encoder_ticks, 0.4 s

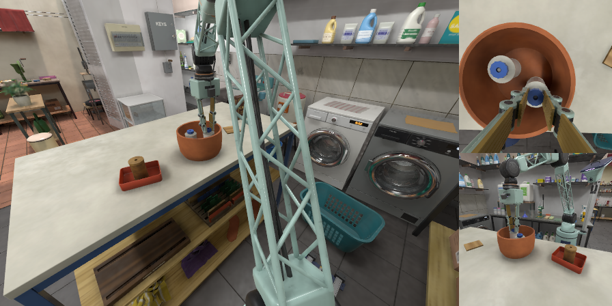R joints 28 29 87 0 64 158, 735 -377 147, 0 0 -100, -11 -99 0, 32. Torso joints 144. Camera 44 147 527, 60 -59 -53, -70 -71 0
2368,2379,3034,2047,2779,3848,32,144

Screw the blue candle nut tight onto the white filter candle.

2368,2380,3033,2047,2779,3988,25,144
